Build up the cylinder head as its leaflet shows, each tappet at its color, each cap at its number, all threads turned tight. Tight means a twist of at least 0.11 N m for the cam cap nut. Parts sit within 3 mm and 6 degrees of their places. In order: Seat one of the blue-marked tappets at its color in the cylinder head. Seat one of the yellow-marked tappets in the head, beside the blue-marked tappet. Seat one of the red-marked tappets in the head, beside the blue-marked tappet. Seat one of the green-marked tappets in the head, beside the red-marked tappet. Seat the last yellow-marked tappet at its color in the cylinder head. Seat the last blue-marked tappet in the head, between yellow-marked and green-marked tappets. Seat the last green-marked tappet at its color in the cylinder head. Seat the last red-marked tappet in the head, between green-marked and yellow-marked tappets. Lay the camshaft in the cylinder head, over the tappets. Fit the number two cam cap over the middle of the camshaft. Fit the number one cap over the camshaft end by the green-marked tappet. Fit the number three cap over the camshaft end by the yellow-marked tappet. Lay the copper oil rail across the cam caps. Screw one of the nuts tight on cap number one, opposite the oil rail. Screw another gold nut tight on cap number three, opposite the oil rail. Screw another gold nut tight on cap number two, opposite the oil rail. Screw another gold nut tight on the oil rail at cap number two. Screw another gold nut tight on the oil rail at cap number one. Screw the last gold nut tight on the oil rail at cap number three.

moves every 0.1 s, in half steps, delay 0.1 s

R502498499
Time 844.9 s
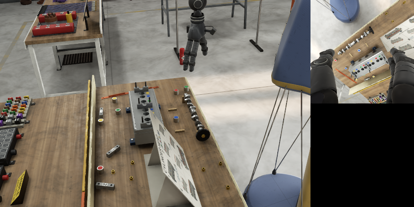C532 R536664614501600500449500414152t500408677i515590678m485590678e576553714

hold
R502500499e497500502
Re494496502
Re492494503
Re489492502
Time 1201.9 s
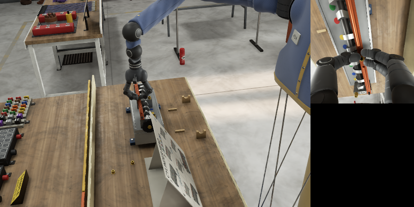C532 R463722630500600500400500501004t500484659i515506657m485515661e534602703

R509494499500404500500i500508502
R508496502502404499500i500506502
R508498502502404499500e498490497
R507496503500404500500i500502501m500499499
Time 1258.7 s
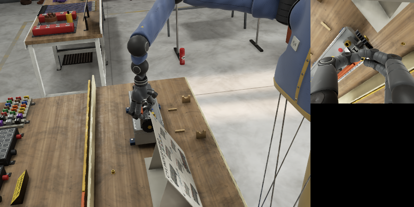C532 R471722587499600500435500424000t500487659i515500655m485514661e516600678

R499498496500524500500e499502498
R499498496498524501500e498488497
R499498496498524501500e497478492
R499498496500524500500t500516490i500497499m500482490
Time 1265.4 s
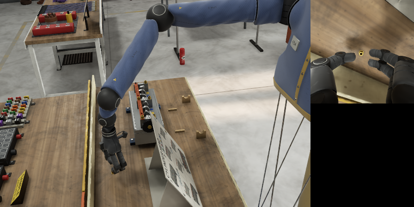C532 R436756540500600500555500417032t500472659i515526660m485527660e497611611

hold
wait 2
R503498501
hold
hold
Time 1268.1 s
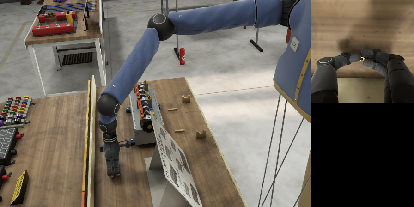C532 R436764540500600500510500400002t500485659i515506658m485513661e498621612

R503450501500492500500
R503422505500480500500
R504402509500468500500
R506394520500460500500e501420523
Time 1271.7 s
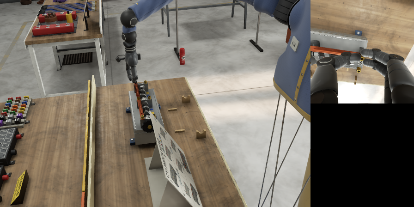C532 R454719675500600500476500597001t500485659i515505658m485513661e547589714

hold
hold
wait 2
R502496496
hold
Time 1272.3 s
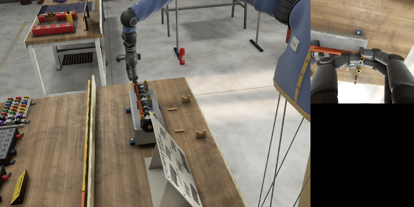C532 R454719675500600500476500597001t500485659i515505658m485513661e547589714

R502496496
hold
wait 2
R507496496500480500500
R508496495500462500500m500490494
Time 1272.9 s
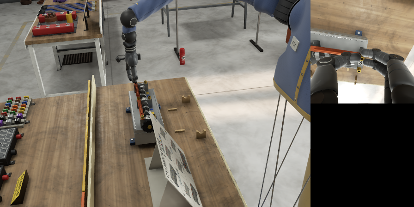C532 R454719675500600500476500597001t500485659i515505658m485513661e547589714

R507500496500472500500
R503506498500494500500
R503506501500522500500
R501504502500548500500
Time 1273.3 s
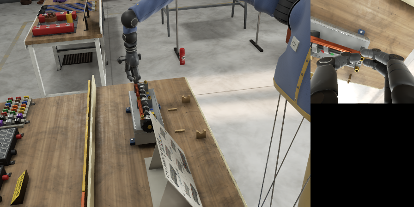C532 R455720674500600500460500592001t500485659i515505658m485513661e547589714

R503502501500572500500t500506496i500499500m500491496e498516501
R504500502498590501500
R504500502500598500500
R507500503500600500500t500506497e501520504
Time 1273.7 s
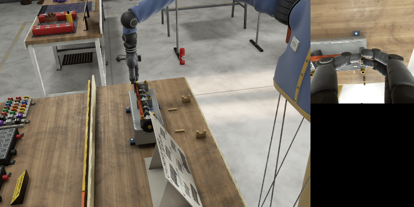C532 R455721676500600500508500600001t500485659i515505658m485513661e548592715

R506500501501600502500
R507500500501598502500
R507500500500600500500
R509500499498600501500e503518505
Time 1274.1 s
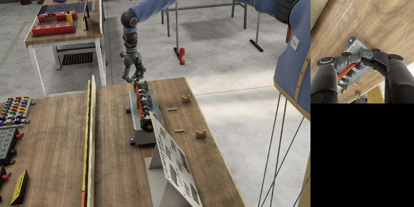C532 R455721677500600500573500569001t500486658i515505658m485514661e549595717

R509498499501600502500e505514504
R509500496500598500500e502516503
R508498495500596500500e502520503
R507498496500594500500e501514502
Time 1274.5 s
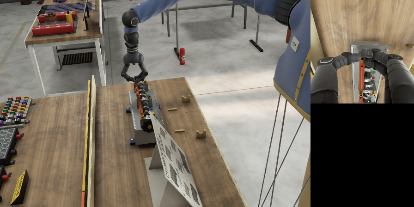C532 R457721677500600500600500501001t500486659i515505658m485513662e551598718

R508498495500594500500e501518502
R507498493500594500500e500516500
R507498493500594500500e498514501
R506498491500594500500e498516501
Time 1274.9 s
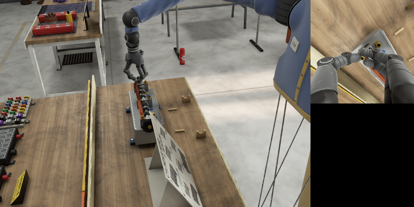C532 R458721677500600500577500436001t500486658i515505658m485514662e552601719

R505498492500594500500e496512498
R505498492500594500500e497516499
R503498491500594500500e496516498
R502500492500594500500e495512496
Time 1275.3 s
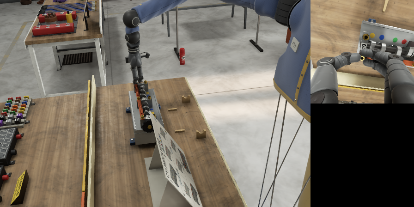C532 R458721676500600500517500401001t500485659i515505658m485513662e552603720

R502498492500594500500
R500498493500594500500
R500498493500592500500e493510497
R500498493500594500500
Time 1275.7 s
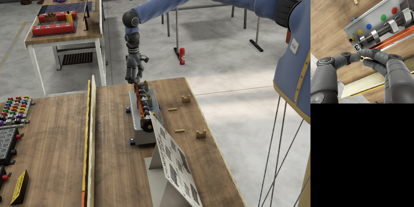C532 R458721674500600500449500414001t500485659i515505658m485513662e552606720

R498498494498594501500
R498498494498594501500e495512496
R497498495500598500500
R497500495500598500500
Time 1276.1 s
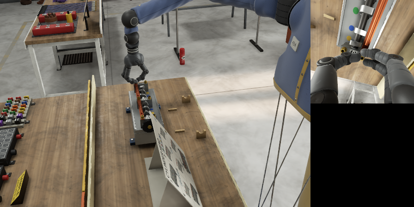C532 R457721674500600500405500468001t500485659i515505658m485513662e552608719

R497498495501598502500
R496498498501598502500e495510496
R496498498498598501500m500490495
R499498498498576501500
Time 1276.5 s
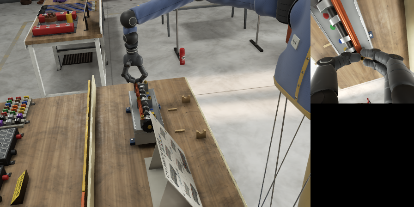C532 R456721674500600500409500541001t500485659i515505658m485513662e551610719

R501498497500538500500
hold
hold
R503498493500476500500t500505498m500492496e494482494
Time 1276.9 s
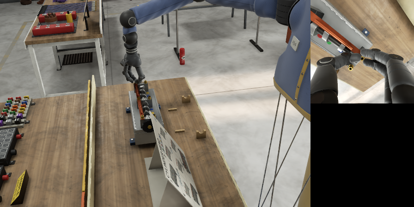C532 R455721674500600500429500570001t500485659i515505658m485513662e551611719

R504498495500452500500t500502499m500497499e494472494
R506498494500428500500t500499500i500501500m500501500
R507496496500410500500t500497500i500502500m500502500
R507494496500402500500t500496500i500504500m500504500e499490498
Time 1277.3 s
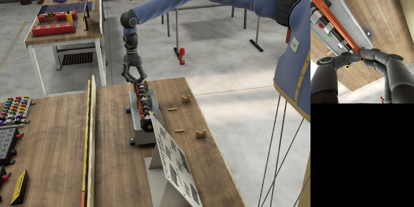C532 R456722674500600500411500545001t500485659i515505658m485514662e550607718

R509496496500402500500t500495500i500505500m500504500e499488498
R511496498500404500500t500498500i500508501e499490498
R507494500500404500500t500501500i500507502m500501499e497492499
R507496500500404500500i500506502m500499499
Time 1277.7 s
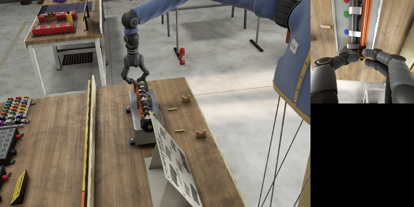C532 R457722673500600500404500474011t500481659i515510658m485518662e551604719

R508498502500404500500t500501500m500499499
R507500503500404500500m500499499e498492497
R505494504500404500500
R507494503502404499500
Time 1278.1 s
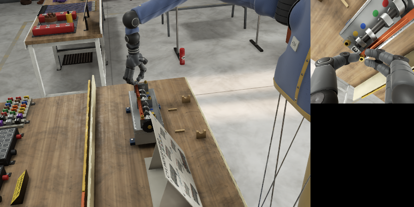C532 R458722674500600500445499416012t500482659i515516660m485517661e552602719

R505494504502404499500
R504498502500404500500e495490496
R502498503500402500500
R502496506500402500500
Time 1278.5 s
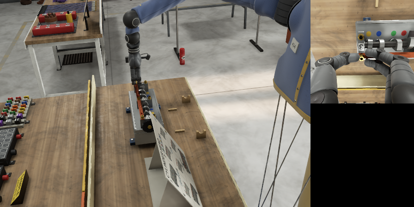C532 R459722675500600500514500401012t500482659i515516660m485517660e552600719

R501496504500404500500e494490494
R498496504501408502500
R497496502501410502500
R499496503500410500500
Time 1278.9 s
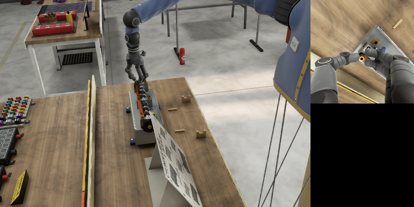C532 R458722676500600500576500435012t500482659i515516660m485517660e551597719

R497496502500406500500
R496496501502404499500
R496496498502404499500
R495496496500404500500
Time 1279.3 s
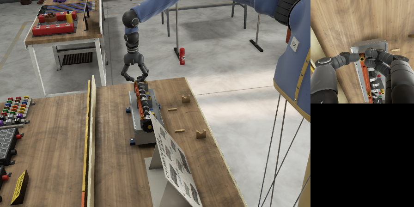C532 R457722677500600500600500500012t500482659i515516660m485517660e550596718

R495496496500404500500e488486489
R497496495501404502500
R498496494501404502500
R498496494500404500500e487486487
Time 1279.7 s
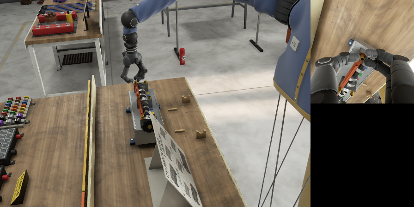C532 R455722677500600500575500566012t500482659i515516660m485517660e548593716

R498494494500404500500
R499496491500402500500
R502498492500406500500e487484484
R503494493500440500500
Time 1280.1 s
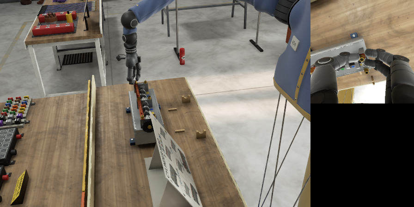C532 R454722676500600500512500599012t500482659i515516660m485517660e547589714

hold
hold
hold
R502498499
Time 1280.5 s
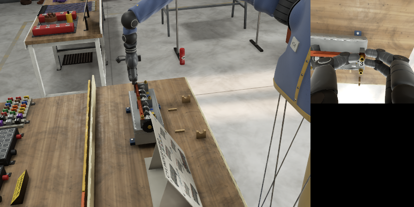C532 R454721675500600500486500599012t500482659i515516660m485517660e546587713

hold
hold
R503498498
hold
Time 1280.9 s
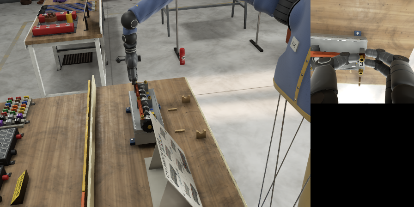C532 R454722675500600500486500599012t500482659i515516660m485517660e546587713

hold
R502496499
hold
Rt500505500i500495500m500495500
R503496498500504500500e496516501
R504496499500510500500t500505500i500495500m500495500e498522504
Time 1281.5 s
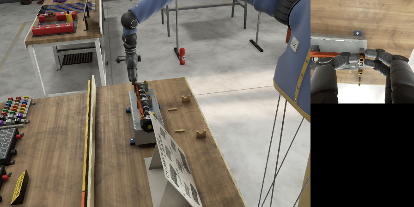C532 R454722675500600500486500599007t500484659i515514660m485514660e546587713

R503496501500516500500t500499500i500495501m500500499e501524504
R503498501501524502500i500495500m500500499
R504496502501536502500t500502498i500500499m500497498
R504494502500556500500t500505497i500499498m500495498
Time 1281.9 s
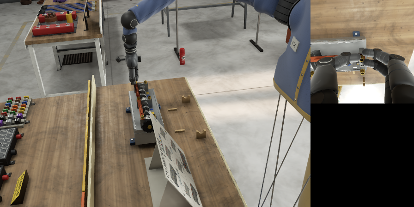C532 R454722676499600500502500600004t500484659i515508660m485514660e547591714

R505498504500580500500t500506497m500495498
R505498504500594500500t500507497i500498499m500495498
R508498505500598500500i500498499m500494498e503518505
R509498503500598500500t500507496i500498499m500492497e503516505
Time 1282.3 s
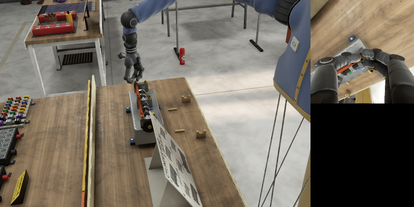C532 R455722677500600500558500581002t500486659i515507659m485514660e548594716

R510498501500598500500i500498499e503518505
R509498499500594500500t500508495e503518505
R511498498501592502500e503518505
R509498496501588502500e501508502
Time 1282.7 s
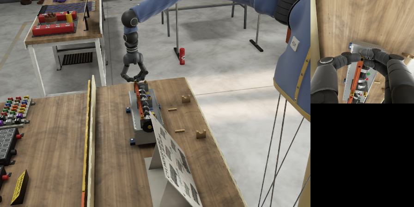C532 R456722678500600500598500522001t500486659i515506658m485514660e550597718

R509498496500588500500e499504498
R508498495500592500500e500510500
R507498493500594500500e498516501
R506498491500594500500e498514501
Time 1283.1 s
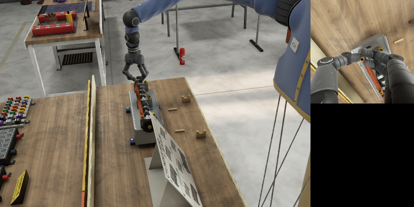C532 R458722677500600500590500456001t500486659i515505658m485514660e552599719

R506498491500594500500e497514499
R505498490500594500500t500507496m500490496e497518499
R502498489500594500500e496514498
R502498489500594500500e496514498
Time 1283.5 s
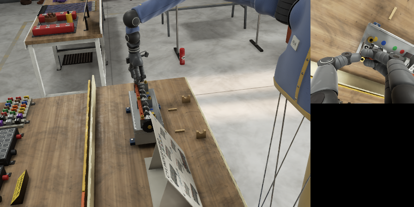C532 R459722676500600500539500408001t500486659i515505658m485514661e552601720

R500498488500594500500e495514496
R498498489500594500500e492512495
R498498489500594500500e493514497
R496500491500596500500e492510495
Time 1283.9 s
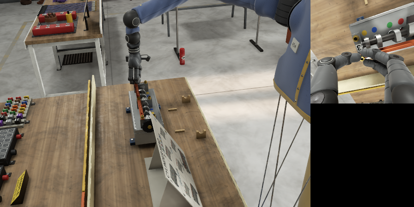C532 R459721675500600500470500405001t500486659i515505658m485513661e552604720

R496500491500596500500e494514494
R495498492498594501500e492516495
R494498494498594501500e492514495
R494500494500594500500e491510494
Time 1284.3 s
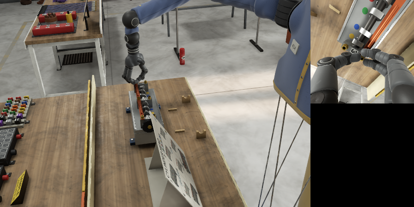C532 R458721673500600500415500448001t500485660i515505658m485513661e552606719

R495500496501594502500e491514494
R493498497501596502500
R493500500498598501500
R494500502498598501500e495512496
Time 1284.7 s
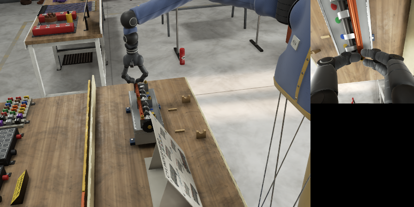C532 R456721673500600500402500518001t500485659i515505658m485513661e550608719

R494500502500596500500
R497500499501564502500
R499498498501526502500
hold
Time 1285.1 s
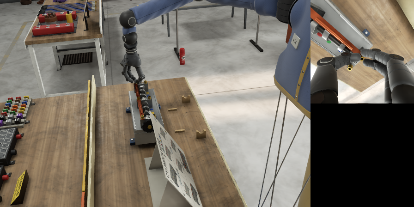C532 R455721674500600500427500568001t500485659i515505658m485513661e550610718

hold
R502498496500476500500t500507496m500493496e495486496
R502498496500452500500t500503499m500497499e495478496
R504498495500430500500t500499500i500501500m500501500
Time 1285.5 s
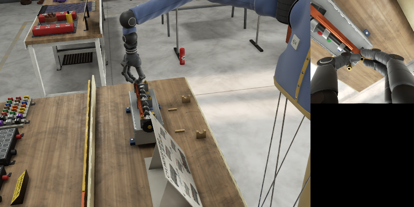C532 R455722674500600500420500560001t500485659i515505658m485513661e550608718

R507498496500412500500t500498500i500502500m500502500e499490498
R509498499500402500500t500496500i500504500m500504500e499486498
R511496498500402500500t500496500i500505500m500504500e500490500
R511494498500402500500e498492501
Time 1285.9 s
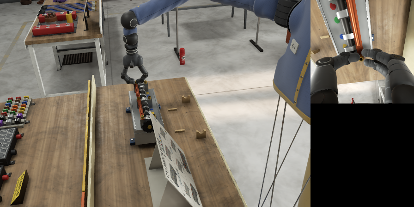C532 R456722673500600500400500499007t500482660i515508658m485515661e550605718

R511496498500404500500e497492499
R510498501500404500500t500501499i500505501e497492499
R508500502500402500500i500505502m500499499e499494498
R507498503500404500500
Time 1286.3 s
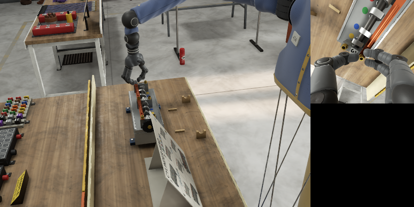C532 R458722674500600500426500433012t500481659i515513658m485517661e551602719

R507496503500404500500t500501500
R505494504500402500500i500501501e499490498
R506496506500404500500t500501500
R503494505501404502500
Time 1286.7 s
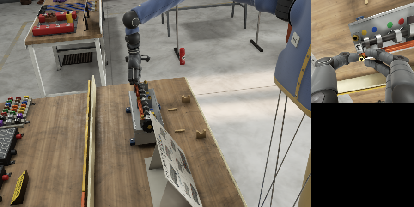C532 R458722675500600500489500401012t500482659i515516660m485516660e551600719

R501494504501404502500e494488494
R502498506502404499500
R501496504502404499500
R498496504500408500500
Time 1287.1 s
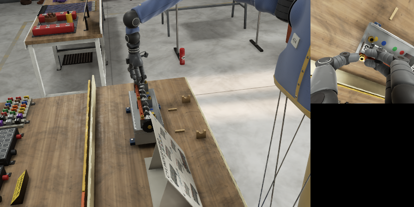C532 R458722676500600500558500418011t500482659i515516660m485516660e551598719

R497496502500412500500
R498496501500412500500
R498496501500410500500
R496496501501406502500
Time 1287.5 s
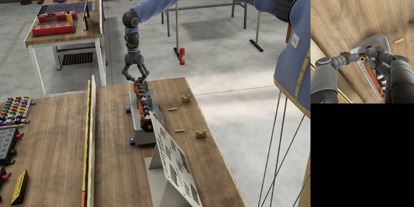C532 R457722677500600499596500473011t500482659i515516660m485516660e551597718

R494496499501404502500e487486487
R496496498502404499500
R498494497502404499500
R497496495500404500500
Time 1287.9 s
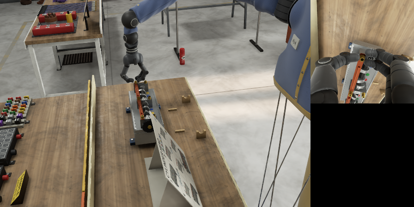C532 R456722677500600500590500543011t500482659i515516660m485516660e549594717

R497496495500404500500e487484487
R498496494500404500500
R497496492500404500500
R499496491500402500500e486484485
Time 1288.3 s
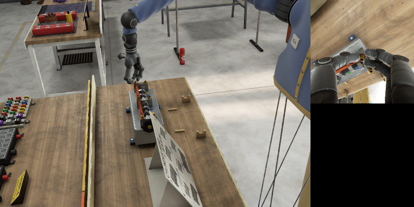C532 R455722676500600500539500592011t500482659i515516660m485516660e547590714

R502494492500404500500e487482484
R503496493501438502500
R503496498500476500500
hold
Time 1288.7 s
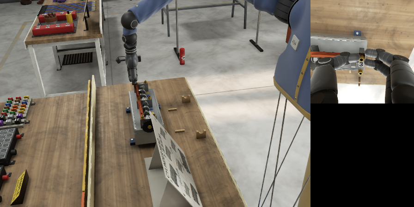C532 R454722675500600500485500599011t500482659i515516660m485516660e546586712

R503498498
hold
hold
hold
R503494498
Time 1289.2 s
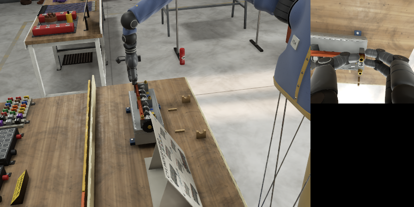C532 R454722675500600500484500599011t500482659i515516660m485516660e545586712

hold
hold
hold
R503496498501504502500t500505500i500495500m500495500
R503496498501508502500e499518503
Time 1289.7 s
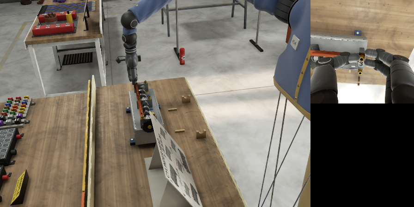C532 R454722675500600500484500599011t500482659i515516660m485516660e546586712

R503498498500514500500t500505500i500495500m500495500
R503498501500518500500t500499500i500495500m500499500
R503498501500530500500t500500499i500500499
R504498502500544500500t500503497i500499499m500497498
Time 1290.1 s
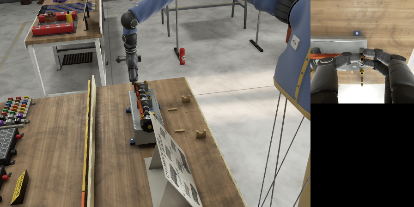C532 R454722675500600500494500600004t500485660i515510660m485514661e546588713

R505498504500568500500
R505498504500588500500t500504498m500497498
R508496505500598500500i500499499m500496498e504520507
R509496503501598502500t500504498i500498499m500495498e504516507
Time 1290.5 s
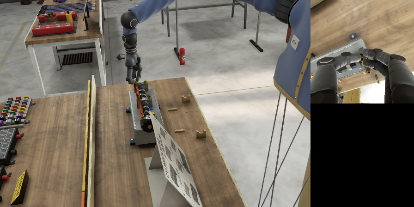C532 R455722676500600500541500591003t500486658i515509659m485514660e547592715

R509498503501598502500t500505497e504518507
R510498501500596500500t500506497i500498499m500495498e503520505
R510498501500596500500m500494497e503520505
R511498498500596500500t500507496i500498499e503518505
